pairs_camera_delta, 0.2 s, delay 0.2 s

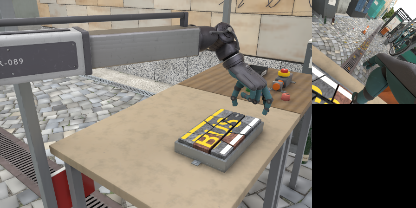R 290 6 845, 2 91 41, 79 24 -56, 80, tips 15 0 122, 24 95 122, 6 95 123, -8 32 78, -18 32 70. Base. Camera 533, -2 -91 -41

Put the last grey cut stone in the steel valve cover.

done
